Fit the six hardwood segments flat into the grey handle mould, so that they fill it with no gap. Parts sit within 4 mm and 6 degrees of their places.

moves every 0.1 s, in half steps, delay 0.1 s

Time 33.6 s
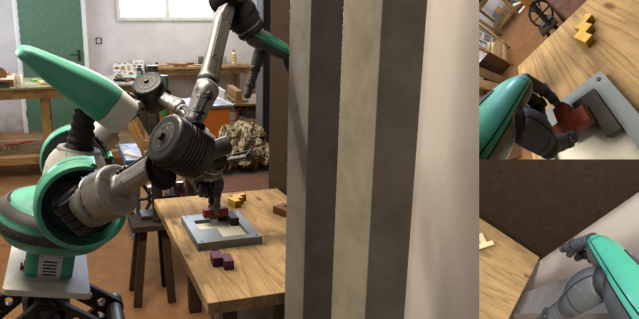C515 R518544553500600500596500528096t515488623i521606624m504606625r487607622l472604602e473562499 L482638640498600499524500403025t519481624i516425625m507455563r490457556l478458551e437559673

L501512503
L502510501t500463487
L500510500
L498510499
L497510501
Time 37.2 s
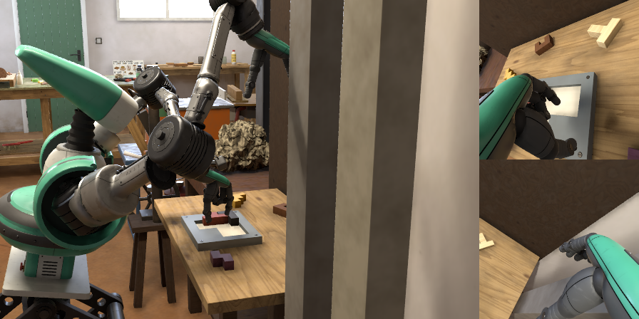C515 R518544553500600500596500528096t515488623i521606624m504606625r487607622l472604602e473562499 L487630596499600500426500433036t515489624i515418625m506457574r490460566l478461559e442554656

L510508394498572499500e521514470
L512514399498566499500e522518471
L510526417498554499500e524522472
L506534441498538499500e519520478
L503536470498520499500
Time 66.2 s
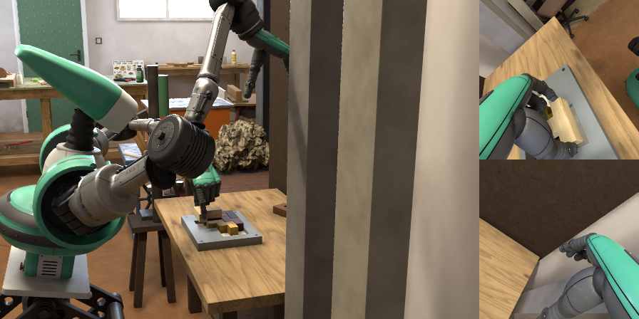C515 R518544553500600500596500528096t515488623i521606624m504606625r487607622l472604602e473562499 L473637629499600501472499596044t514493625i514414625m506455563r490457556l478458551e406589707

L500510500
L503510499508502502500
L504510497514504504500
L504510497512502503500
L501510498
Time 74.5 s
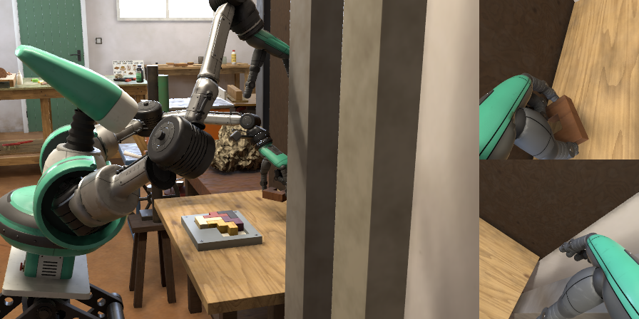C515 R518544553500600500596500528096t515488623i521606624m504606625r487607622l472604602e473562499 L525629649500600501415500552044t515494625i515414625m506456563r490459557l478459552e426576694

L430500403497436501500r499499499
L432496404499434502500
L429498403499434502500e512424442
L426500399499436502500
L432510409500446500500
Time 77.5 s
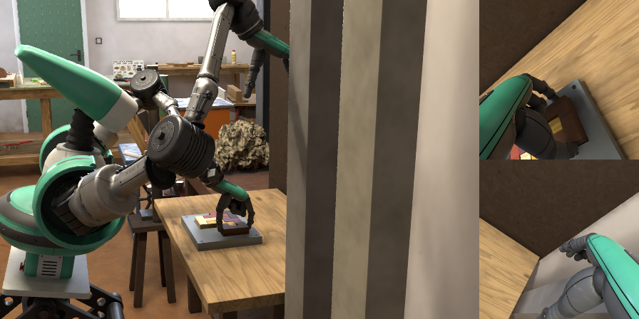C515 R518544553500600500596500528096t515488623i521606624m504606625r487607622l472604602e473562499 L498642612499600500404499471044t515494625i515415625m506455563r490458556l478458551e435557672

L500506500e501494494
hold
L500500500
hold
hold
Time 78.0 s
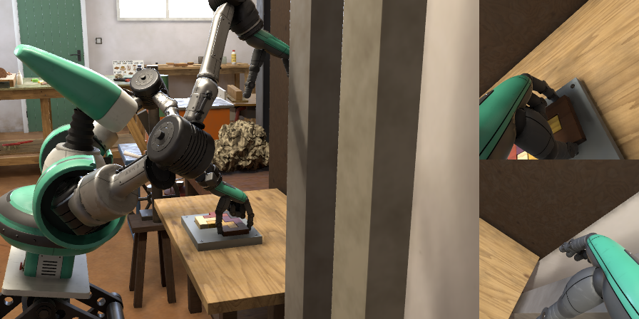C515 R518544553500600500596500528096t515488623i521606624m504606625r487607622l472604602e473562499 L498643612500600501404501471044t515494625i515415625m506455563r490457556l478458551e435556671

Lt504467495i502532494
Lt501487500i500513500
Lt500501500i500499500
Lt500501500i501499500
Lt500501500i501498500
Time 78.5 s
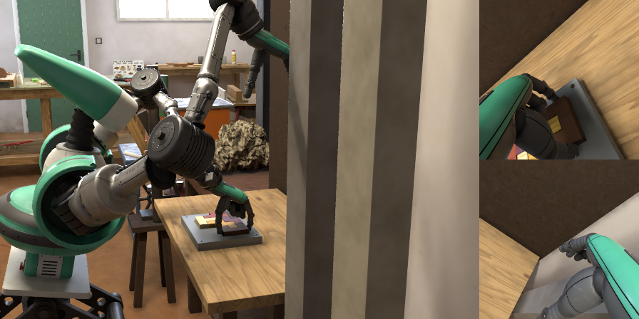C515 R518544553500600500596500528096t515488623i521606624m504606625r487607622l472604602e473562499 L498643612500600501404501471047t514496625i515413625m506455563r490457556l478458551e435556671

Lt500501500i500498500
Lt500504500i500495500m500500501r500500501l500500501
Lt501506500i500494500m500501505r500501502l501501503
Lm500502507r500502506l501503504
Lt501501500m500501507r500501504l501501504
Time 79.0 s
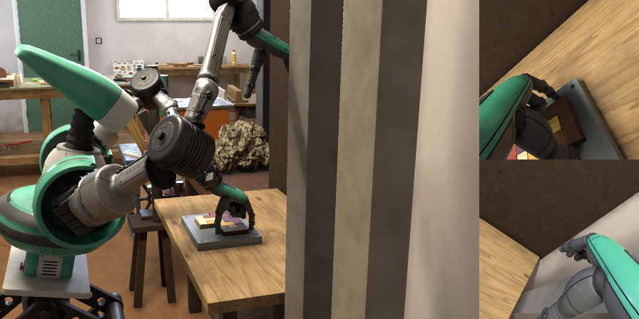C515 R518544553500600500596500528096t515488623i521606624m504606625r487607622l472604602e473562499 L498643612501600501404501471056t515502624i515406626m506457567r490458559l478460553e435556671

L500498500t500499500m500500506l500501503
Lr500500502
Ll500500502
L500496500m500500501r500500502l501500502
Lr500500502
L500490500r500500502l501500502
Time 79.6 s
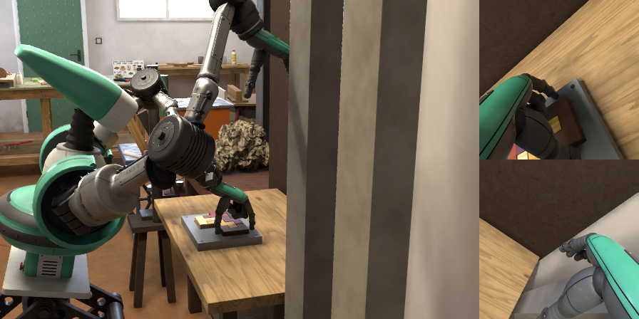C515 R518544553500600500596500528096t515488623i521606624m504606625r487607622l472604602e473562499 L498643612501600501404501471055t515501624i515406626m506457574r490459563l478461558e435556671

L499486502
L499474502r500501501
L501464503499500502500r500501501
L503442512497502501500
L503420528497506501500e452484533
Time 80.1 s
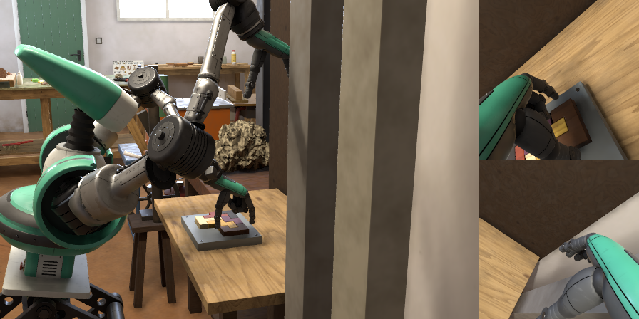C515 R518544553500600500596500528096t515488623i521606624m504606625r487607622l472604602e473562499 L498637613500600501404500471055t515501624i515406626m506457574r490460566l479461559e432554674

L500414553499510502500e441500556
L499420572500514500500e439526573
L501432587500514500500
L504438590500514500500
L503446583499512502500
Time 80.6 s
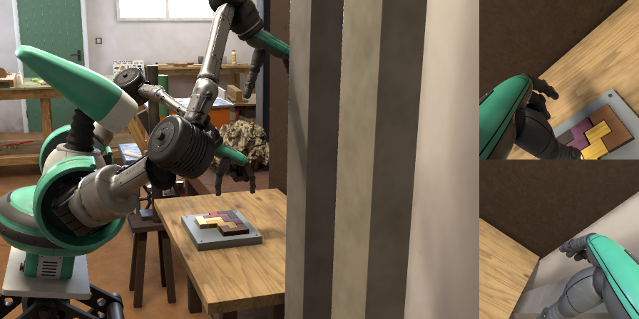C515 R518544553500600500596500528096t515488623i521606624m504606625r487607622l472604602e473562499 L499617629500600500402500481055t515501624i515406626m506457574r490460566l479461559e416559690

L500456571500510500500
L499470548
L500480529502502501500
L500490513
hold
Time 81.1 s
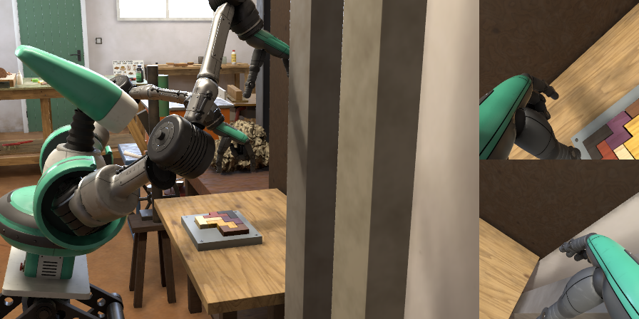C515 R518544553500600500596500528096t515488623i521606624m504606625r487607622l472604602e473562499 L499608643500600500401500487055t515501624i515406626m506457574r490460566l479461559e409563696

L500498500500500500500
hold
L498500499
hold
hold
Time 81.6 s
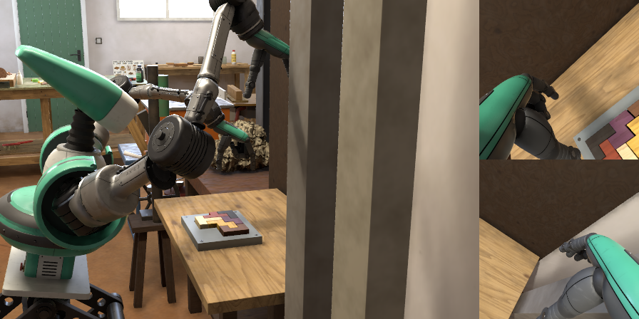C515 R518544553500600500596500528096t515488623i521606624m504606625r487607622l472604602e473562499 L499608643500600500401500487055t515501624i515406626m506457574r490460566l479461559e409563696

hold
hold
hold
hold
hold
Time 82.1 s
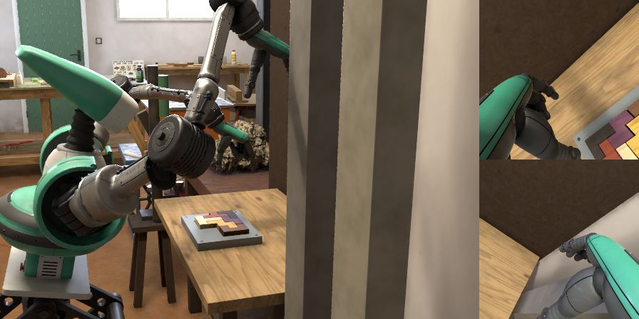C515 R518544553500600500596500528096t515488623i521606624m504606625r487607622l472604602e473562499 L499608643500600500401500487055t515501624i515406626m506457574r490460566l479461559e409563696

done
